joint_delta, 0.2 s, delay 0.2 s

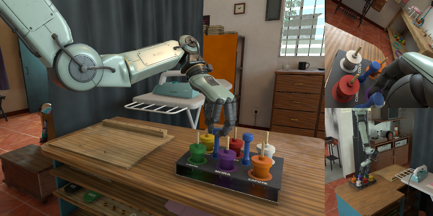R joints -13 28 75 -39 -103 84, 664 4 134, -2 -2 -100, 17 -99 2, 18, tips 19 36 149, 32 73 150, 7 73 149, -14 51 68. Torso joints 710. Base. Camera 251 -484 349, 42 87 -23, 90 -44 -1

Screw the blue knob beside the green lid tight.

R500500501500500497485t503512497i498493498m500495498r500500499 B500500500
